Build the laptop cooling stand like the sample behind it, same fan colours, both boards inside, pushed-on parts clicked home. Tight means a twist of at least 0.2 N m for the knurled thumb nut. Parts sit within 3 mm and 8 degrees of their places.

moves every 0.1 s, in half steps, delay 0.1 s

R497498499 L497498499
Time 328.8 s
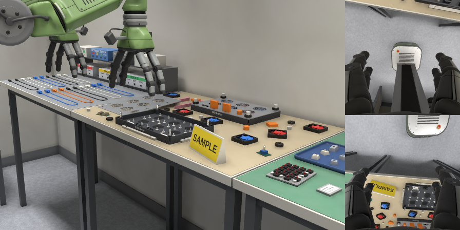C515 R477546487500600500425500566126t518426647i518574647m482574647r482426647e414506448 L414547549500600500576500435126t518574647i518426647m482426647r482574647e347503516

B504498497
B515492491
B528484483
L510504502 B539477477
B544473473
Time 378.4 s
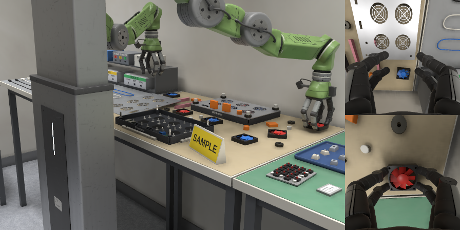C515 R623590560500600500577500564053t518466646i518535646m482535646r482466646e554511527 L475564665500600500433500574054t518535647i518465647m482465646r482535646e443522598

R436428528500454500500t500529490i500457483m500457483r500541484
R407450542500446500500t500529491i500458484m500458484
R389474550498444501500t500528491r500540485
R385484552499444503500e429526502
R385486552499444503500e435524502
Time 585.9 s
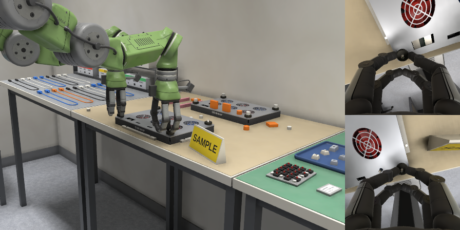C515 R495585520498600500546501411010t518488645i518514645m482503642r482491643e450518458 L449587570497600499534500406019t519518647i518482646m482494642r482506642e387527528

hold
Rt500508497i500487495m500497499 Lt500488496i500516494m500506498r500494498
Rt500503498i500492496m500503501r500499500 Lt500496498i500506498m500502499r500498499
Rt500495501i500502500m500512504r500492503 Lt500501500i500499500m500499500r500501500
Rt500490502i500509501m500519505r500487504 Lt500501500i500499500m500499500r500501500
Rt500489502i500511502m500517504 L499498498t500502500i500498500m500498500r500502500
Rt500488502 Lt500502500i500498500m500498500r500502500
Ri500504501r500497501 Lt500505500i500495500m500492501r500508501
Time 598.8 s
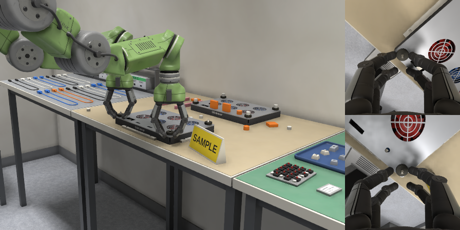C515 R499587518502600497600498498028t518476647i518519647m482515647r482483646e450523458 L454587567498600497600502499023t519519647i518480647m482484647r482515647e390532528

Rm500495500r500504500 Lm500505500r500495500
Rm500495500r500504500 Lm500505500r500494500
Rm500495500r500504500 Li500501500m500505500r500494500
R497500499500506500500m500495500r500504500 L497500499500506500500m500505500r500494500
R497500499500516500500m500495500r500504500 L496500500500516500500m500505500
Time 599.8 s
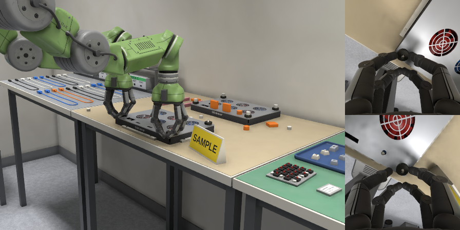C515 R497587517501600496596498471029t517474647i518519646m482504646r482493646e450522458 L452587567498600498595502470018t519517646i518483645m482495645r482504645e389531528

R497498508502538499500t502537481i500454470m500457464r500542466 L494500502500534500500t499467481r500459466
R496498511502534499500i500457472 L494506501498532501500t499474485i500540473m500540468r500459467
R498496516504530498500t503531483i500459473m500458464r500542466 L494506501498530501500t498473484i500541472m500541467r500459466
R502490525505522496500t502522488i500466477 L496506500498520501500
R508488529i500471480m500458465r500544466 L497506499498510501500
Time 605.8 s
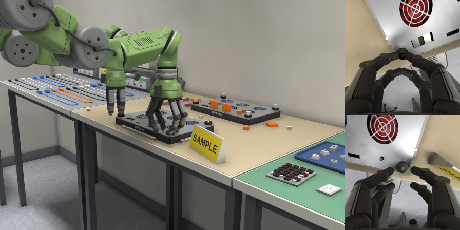C515 R496584518501600497584498445031t518477647i518524647m482524647r482476647e450520459 L449586571498600501530502405009t519511644i518486645m482494644r482503644e387528527

hold
R500500500500498500500
R503500501500488500500
R504500500500476500500
R506502499500464500500
R506504499500458500500
R506506499500456500500
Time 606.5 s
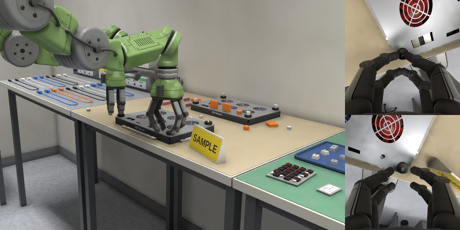C515 R497584518501600497593498463031t518477647i518524647m482524647r482476647e450521459 L449586571498600501530502405009t519511644i518486645m482494644r482503644e387528527

R506506499500454500500
R506510499500460500500
R506514499500466500500
R504510500500480500500
hold
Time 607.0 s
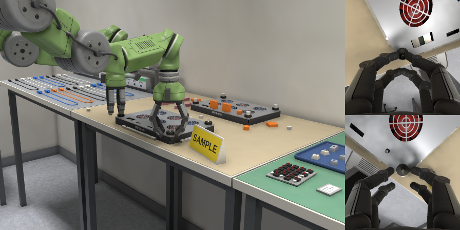C515 R498587518502600498600498498031t518477646i518524647m482524647r482476647e450523459 L449586571498600501530502405009t519511644i518486645m482494644r482503644e387528527

hold
R499502498t500502500i500497500m500497500r500502500
R501502497t500505500i500495500m500494500r500505500
Ri500495500r500505500
Rt500504500i500495500m500494500r500505500
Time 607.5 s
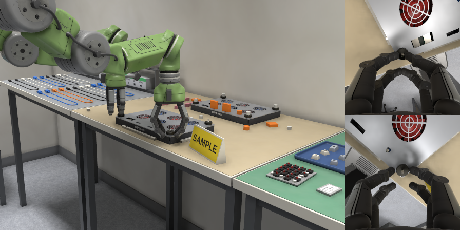C515 R499587518502600498600498499024t518480646i518520647m482520647r482480647e450523459 L449586571498600501530502405009t519511644i518486645m482494644r482503644e387528527

Rt500502500i500499500m500494500r500505500
Rt500499500m500494500r500505500
Rm500494500r500505500
Rm500494500r500505500
Rm500494500r500505500
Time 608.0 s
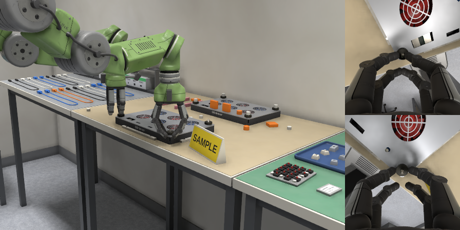C515 R499587518502600498600498499024t518480646i518520647m482512647r482486647e450523459 L449586571498600501530502405009t519511644i518486645m482494644r482503644e387528527

Rm500494500r500505500
R498502501500510500500m500494500r500505500
R496502500500520500500r500506500
R496502500498528501500t500505499i500491497m500491496r500508497
R494502501498532501500t500518493i500473488m500474484r500525485
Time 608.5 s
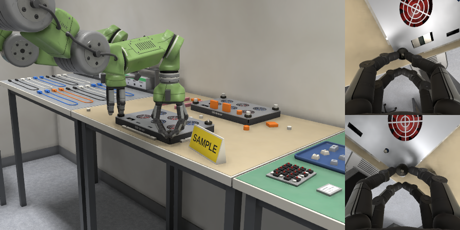C515 R498587518502600497599498487023t518480646i518519647m482505648r482493647e450522459 L449586571498600501530502405009t519511644i518486645m482494644r482503644e387528527

R494502502500534500500t500529485i500459475m500461469r500538471
R494502502500536500500t500532482i500455470m500458464r500541466
R494500502500536500500i500455470m500457464r500541466
R494500502500534500500m500458465r500541467
R494500502500532500500
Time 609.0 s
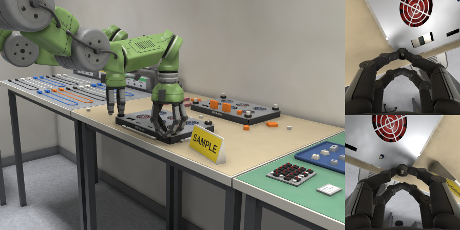C515 R497587518500600497590498457018t517483645i518517646m482504646r482495645e450521459 L449586571498600501530502405009t519511644i518486645m482494644r482503644e387528527

R496500502500526500500
R498500501500516500500
hold
hold
L500500500500500500500
hold
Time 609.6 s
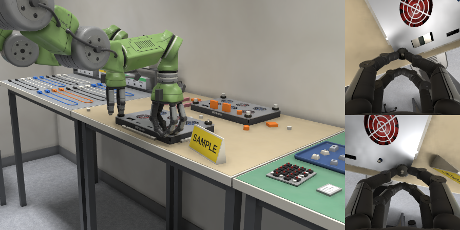C515 R496587519500600497585498447018t517483645i518517646m482504646r482495645e450520459 L449586571498600501530502405009t519511644i518486645m482494644r482503644e387528527

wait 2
L499498498
hold
Rt502531483r500540467
Rm500459465r500539467 Lm500539470r500461469
Rt502529484i500457472m500461467r500537469 Lm500539469r500462468
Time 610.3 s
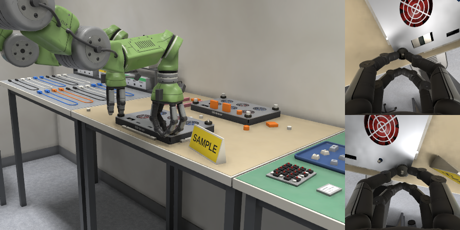C515 R496587519500600497585498447018t517483645i518517646m482503646r482494645e450520459 L449586571498600501530502405009t519511644i518486645m482494644r482503644e387528527

Rt501515494i500477490m500480487r500519488 Lt500478487i500536477m500533475r500468474
Rt499500500i500499500m500503500r500497500 Lt500492496i500518491m500511491r500490491
Rt500499500i500501500m500505500r500496500 Lt500509502i500496500m500485501r500517501
Rt500499500i500501500m500506501r500495501 Lt500514503i500489502m500476503r500526503
Rt501498500i500501500r500495501 Lt499516503i500487502
Rt501497500i500502500m500504501 Lt499510502i500490502m500487502r500514502
Rt501490500i500509500m500512500r500487500 Lt500502500i500497500m500496500r500504500
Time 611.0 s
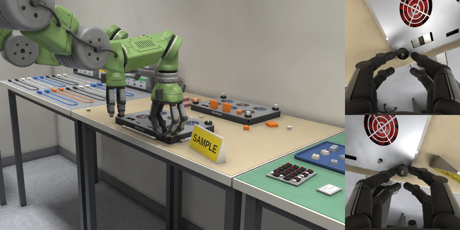C515 R496587519500600497584498447024t517480645i518520646m482510646r482488646e450520459 L449585571498600501530502405035t518526647i518475647m482472646r482528647e387528527

Rt502488501m500517500r500486501 Lm500500501r500499500
Rt502488501i500505500m500514500 Lt500498500m500501500
Rt502491501i500499500 Lt500499500m500502500
R498486501r500498500 L498490501r500499500
R498466501500496500500t500496501 L498474501501498502500r500499500
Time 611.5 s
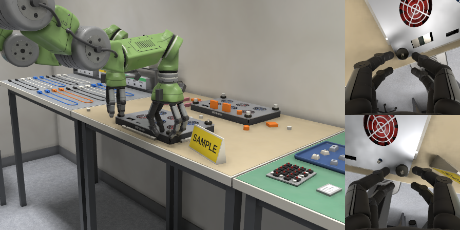C515 R496586519500600497584499446044t519466646i518526646m482526647r482474647e450520459 L449585571498600501530502405034t518525647i518475646m482473647r482527646e387528527

R512444503500474500500t499503500m500499500 L495460504501476502500m500501500r500499500
R532434504498444501500t499507500m500499500 L490456511502444499500r500499500
R557444510500422500500t499508500r500501500 L482462519502422499500m500501500
R577464512500412500500t500507500 L476472526502414499500m500501500r500499500
R587482515500412500500 L472480532502412499500
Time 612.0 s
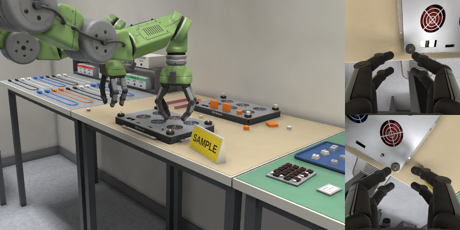C515 R505574521501600497599499487037t518472647i518525646m482526646r482474647e454516462 L447576574497600501566502425034t518525647i518475646m482474647r482526646e387526528

R590486516500412500500 L470484532502412499500
R590488516499412498500 L468484531502414499500
R590486516499410498500 L468484531502414499500
R589486514499410498500 L466484532502414499500
R590486516499412498500 L466484532502412499500
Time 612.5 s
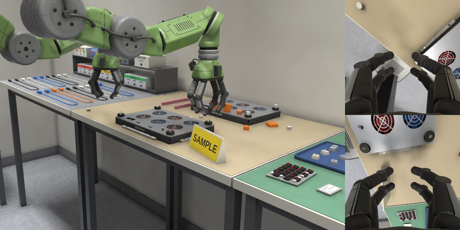C515 R532570526502600498572500569034t519475647i518525646m482525646r482475647e473514475 L438571584498600500600502504034t518525647i518475646m482475647r482525646e386527531

R587488515498414496500 L469484533502412499500
R585488516500416496500 L469484533502414499500
R568500510500430496500e549492522 L469484533502414499500e502500510
R539514505499454498500 L469482533502414499500e500492515
R516518502499478498500 L466484532502412499500e499486513
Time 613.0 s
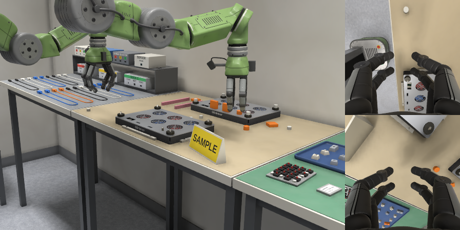C515 R551570529504600499516500599034t519475647i518525646m482525646r482475647e487510482 L430567593499600500567500574034t518525647i518475646m482475647r482525646e385527534

R504508500501492497500 L466484532502414499500e498484516
L466484532499414498500e500484520
Re500506500 L468484531499412498500e500484520
L469484533502412499500e500486520
R497500499e501504502 L469484533502414499500e499484518
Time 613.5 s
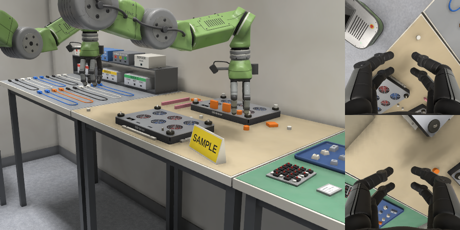C515 R551571529505600499512500599034t519475647i518525646m482525646r482475647e487511482 L421563602500600500493500600034t518525647i518475646m482475647r482525646e384523538

L470484532500416500500e501486522
Re501502502 L470486531500416500500e501486522
L475498524500432500500
L484512513502456499500
L493516505502478499500
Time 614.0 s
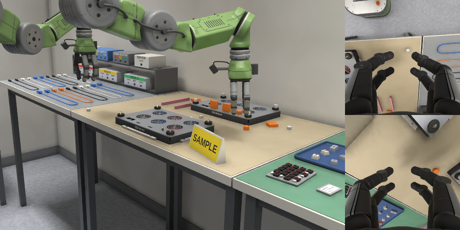C515 R552571529505600500512500599034t519475647i518525646m482525646r482475647e487511482 L415562609500600500437500577034t518525647i518475646m482475647r482525646e384521541

L497508499500492500500
hold
hold
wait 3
R497496497
hold
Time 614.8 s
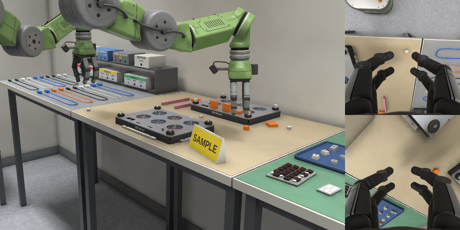C515 R551571529505600499512500599034t519475647i518525646m482525646r482475647e487511482 L415564609500600500432500573034t518525647i518475646m482475647r482525646e384523542

R498498496
hold
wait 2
B505499500
B513498499
B523497498
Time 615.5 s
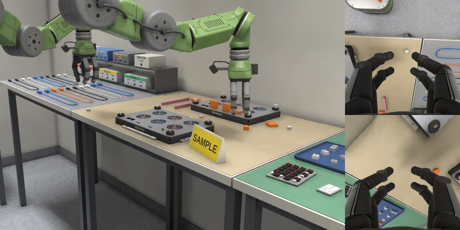C515 R552570529506600500512500599034t519475647i518525646m482525646r482475647e489511483 L416563609500600500432500573034t518525647i518475646m482475647r482525646e386523543

B531495498
L506502504 B538494498
B544493497
B548493496
B551492497
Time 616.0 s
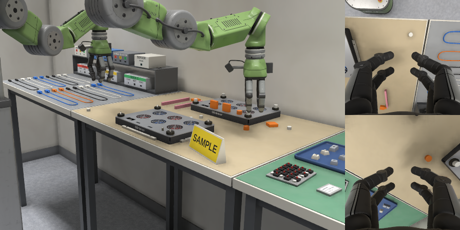C515 R569571539505600499513500599034t519475647i518525646m482525646r482475647e506511494 L433564620500600500433500574034t518525647i518475646m482475647r482525646e404523555

B552492497
B552492497
B550492496
B547493497
B542494497
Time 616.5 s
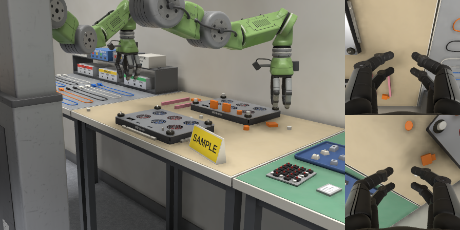C515 R593571552505600499514500599034t519475647i518525646m482525646r482475647e529511507 L458564635500600500434500575034t518525647i518475646m482475647r482525646e427523569

B535495498
B527495498
B519497499
B511498499
hold
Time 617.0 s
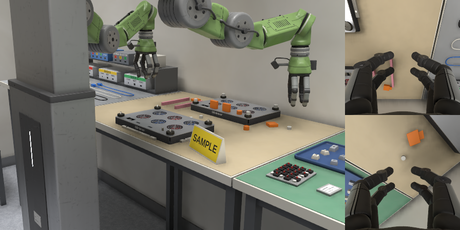C515 R606571559505600499515500599034t519475647i518525646m482525646r482475647e540512514 L472564643500600500434500575034t518525647i518475646m482475647r482525646e439523576

hold
hold
hold
hold
hold
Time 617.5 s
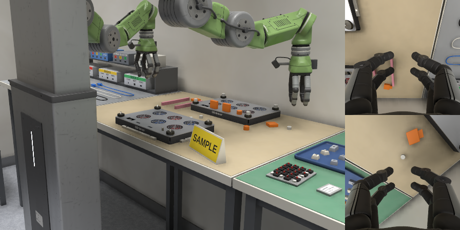C515 R606571559505600499515500599034t519475647i518525646m482525646r482475647e540511514 L472563643500600500434500575034t518525647i518475646m482475647r482525646e439523577

hold
hold
hold
R495522498t500503500i500498500m500497500r500503500e501520502
R493546499t500505500i500496500m500495500r500505500e498526501
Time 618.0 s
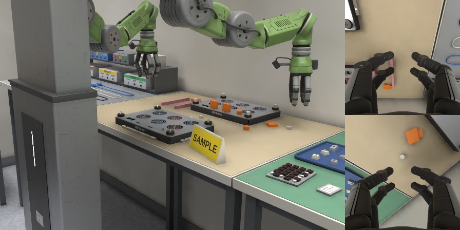C515 R606571559505600499515500599034t519475647i518525646m482525646r482475647e540513514 L472563643500600500434500575034t518525647i518475646m482475647r482525646e439523577

R495556498t500505500i500496500r500505500
R497544499t500501500i500499500m500499500r500501500
R497530497t500508497i500488496m500488496r500512496
Rt500501500i500498500m500498500r500501500
Rt500506499i500492498m500492498r500508498
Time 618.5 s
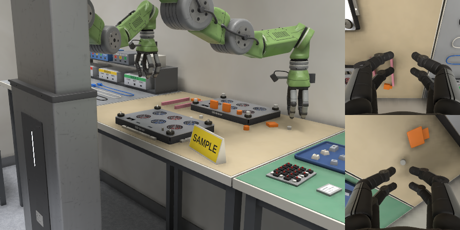C515 R605582559505600499515500599018t519483645i518517645m482516645r482484645e540516514 L472564643500600500434500575034t518525647i518475646m482475647r482525646e439524577

Rt500497502i500504502m500504502r500496502
R499500498t500498501
R497512499
R496526500
R496536500
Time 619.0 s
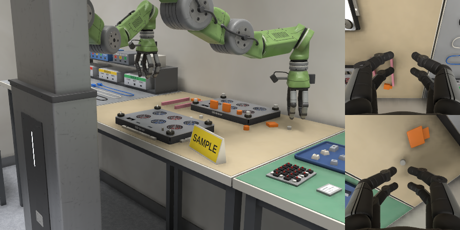C515 R605584559505600499515500599021t519482647i518519646m482519647r482482647e540517514 L472564643500600500434500575034t518525647i518475646m482475647r482525646e439524577

R497538499
R497534499
R497528499
R499514498
hold
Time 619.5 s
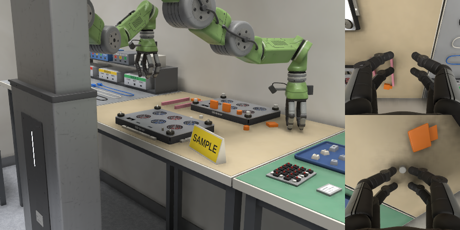C515 R605593559505600499515500599022t519481647i518519646m482519647r482481647e540518514 L472564643500600500434500575034t518525647i518475646m482475647r482525646e439524577

hold
Rt500505500i500496500m500495500r500505500
hold
Rt500505500i500495500m500495500r500505500
Rt500505500i500495500m500495500r500505500
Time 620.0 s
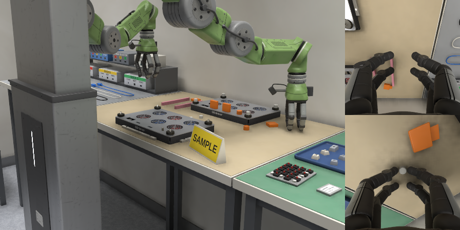C515 R605593559505600499515500599015t519486647i518516646m482515647r482486647e540518514 L472564643500600500434500575034t518525647i518475646m482475647r482525646e439524577

Rt500505500i500495500m500495500r500505500
Rt500501500i500500499m500495500r500505500
Ri500500499m500495500r500506500
Rm500495500r500506500
Rt500502500m500497500r500502500
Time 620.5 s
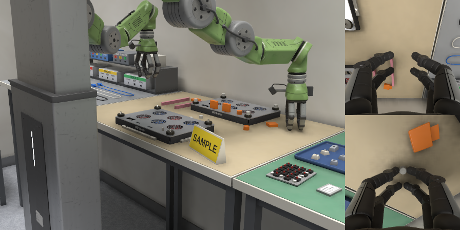C515 R605593559505600499515500599013t519487647i518516646m482508647r482493647e540518514 L472564643500600500434500575034t518525647i518475646m482475647r482525646e439524577

Rt500508497i500490496m500491495r500509495
Rt500515494i500480492m500482490r500518490
Rt500519490i500474487m500476485r500524485
R498488501t500518491i500475488
R498468501500498500500t500518491m500477487
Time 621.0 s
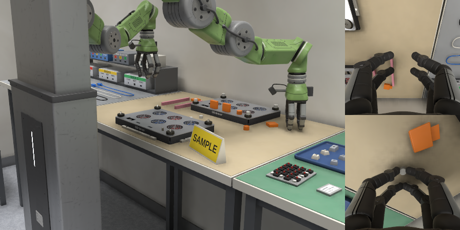C515 R605593559505600499515500599009t519489646i518514646m482505645r482495645e540518514 L472564643500600500434500575034t518525647i518475646m482475647r482525646e439524577

R486440497500490500500t500512495i500483493m500484492r500516492
R463420494500478500500t500508497i500489497m500491496r500510496
R431424493500468500500i500488496m500489495r500511495
R400450491500462500500t500511495i500485494m500486493r500514493
R380474489499460503500t500513494i500481492m500484492r500517491
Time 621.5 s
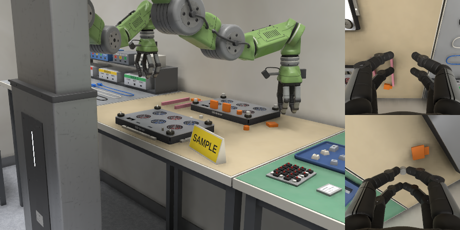C515 R592577558506600501494500600010t519489646i518514646m482506646r482495646e529522509 L472564643500600500434500575034t518525647i518475646m482475647r482525646e439524577

R373484489499460503500t500515493i500479490m500481490r500519489
R374488491499460503500t500516492i500477489m500479488r500521488
R373490489499458503500t500518491i500475487m500477486r500523486
R373488489499458503500i500475488m500477487e431518456
R373488487499460503500e436516453
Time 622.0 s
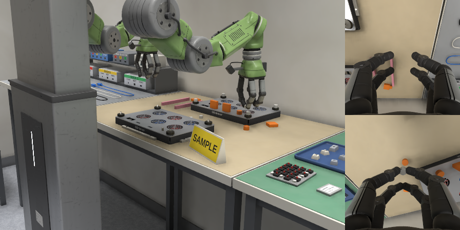C515 R559573556505600503458500591008t519489646i518514646m482505645r482495645e507528497 L472564643500600500434500575034t518525647i518475646m482475647r482525646e439524577

R377490488499462503500
R385490491499464503500
R412500492499470503500
R445516493501480502500
R472520497501490502500
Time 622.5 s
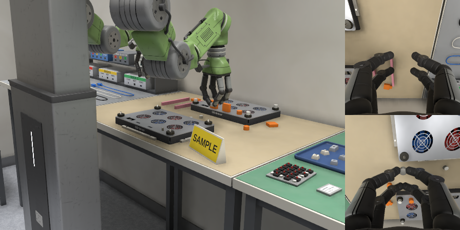C515 R534572554505600504435500576008t519489646i518514646m482505645r482495645e496530486 L472564643500600500434500575034t518525647i518475646m482475647r482525646e439524577

R490512498t500512495i500482493m500484492r500516492
Rt500508497i500489496m500491496r500509496
R499500498
hold
R498508496r500510495
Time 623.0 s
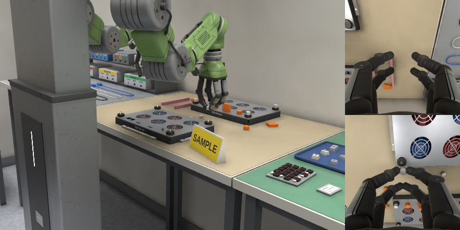C515 R533574554504600504434500575010t519489647i518514646m482506646r482495646e496531485 L472564643500600500434500575034t518525647i518475646m482475647r482525646e439524577

R500522496
R500532496500498500500
R499532494
R499524494
hold
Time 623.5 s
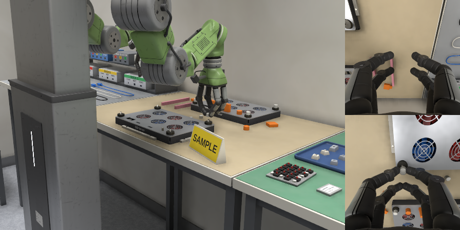C515 R533581553504600503433500574010t519489647i518514646m482506646r482495646e495533484 L472564643500600500434500575034t518525647i518475646m482475647r482525646e439524577

R499502498
hold
hold
R499500498
R499502498
R499506498
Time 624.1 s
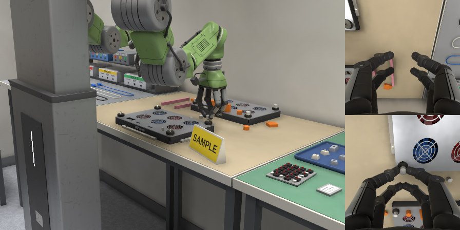C515 R533582553504600504433500574010t519489647i518514646m482506646r482495646e495533484 L472564643500600500434500575034t518525647i518475646m482475647r482525646e439524577

R499508498
R499508498
R499506498
R499506498
hold
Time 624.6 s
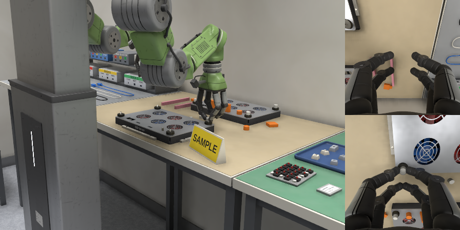C515 R533584553504600504433500574010t519489647i518514646m482506646r482495646e495534483 L472564643500600500434500575034t518525647i518475646m482475647r482525646e439524577

R499500498
Rt499509496i501487495m500489495r500511495
Ri501489495m500490495r500510495
hold
hold
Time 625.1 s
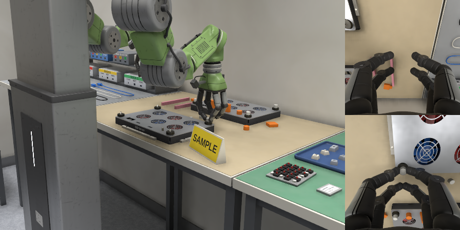C515 R533584553504600504433500574010t518489646i518514646m482506645r482495646e495534483 L472564643500600500434500575034t518525647i518475646m482475647r482525646e439524577

R501502497
hold
hold
R499500498t501509496i500485495m500487494r500513494
Rt501511495i500482493m500485493r500515492
Rt500509496i500486495m500488494r500513494
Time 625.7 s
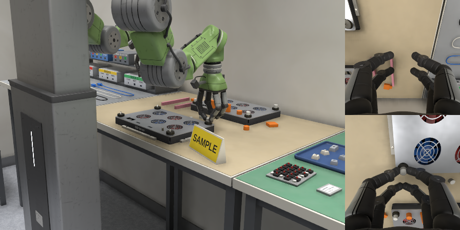C515 R533584553504600504433500574009t518489646i518514646m482506645r482495646e495534483 L472564643500600500434500575034t518525647i518475646m482475647r482525646e439524577

Rt499503499i500495498m500496498r500504498
Rt499499500i500501500m500501500r500499500
Rt500499500i500502500m500501500r500498500
Rt500498500i500502500m500502500r500498500
Rt500498500i500502500m500502500r500498500
Rt500494500i500506500m500507500r500493500
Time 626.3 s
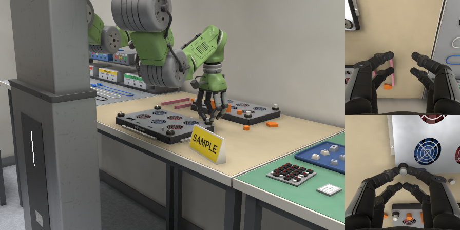C515 R533584553504600504433500574014t518487647i518517646m482508646r482492646e495534483 L472564643500600500434500575034t518525647i518475646m482475647r482525646e439524577

Rm500509500r500490500
Ri500503501m500509501r500491501
Ri500500501
R499498498i500497500
R499490498r500498500
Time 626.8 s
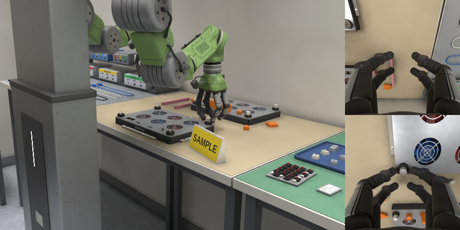C515 R533584553504600504433500574024t518481647i518522647m482518646r482482647e495534483 L472564643500600500434500575034t518525647i518475646m482475647r482525646e439524577

R499480498r500499500
R498478501i500499500
R498484505
R497492503
hold
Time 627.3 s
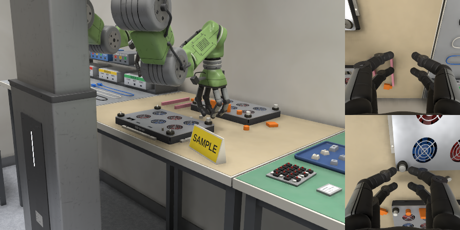C515 R533580554504600504433500574022t518481647i518519646m482519647r482481647e495533484 L472564643500600500434500575034t518525647i518475646m482475647r482525646e439524577

hold
hold
Rt501505500i500495500m500495500r500505500
hold
Rt500505500i500495500m500495500r500505500
Rt500505500i500495500m500495500r500506500
